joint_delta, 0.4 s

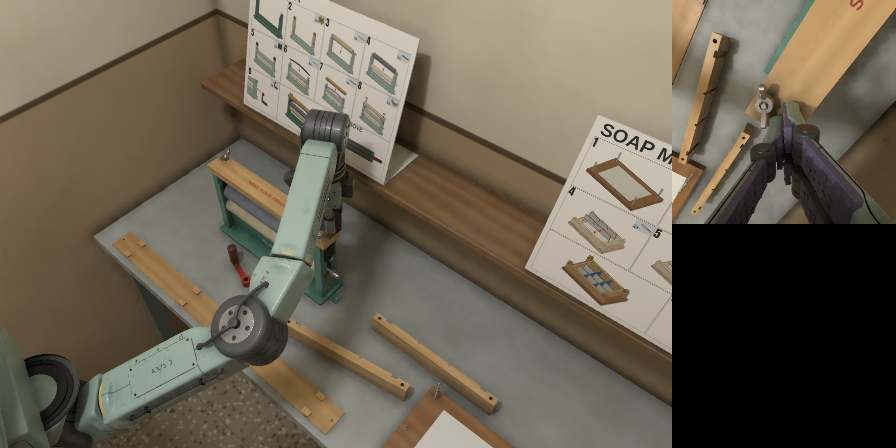R joints 24 112 -78 62 -76 111 -97, 811 98 1041, 0 0 -100, 65 76 0, 0. Torso joints 593. Base. Camera 423 -562 1911, 34 57 -75, 84 -54 -2

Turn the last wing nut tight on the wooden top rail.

R571497524577517499512500 B500500500
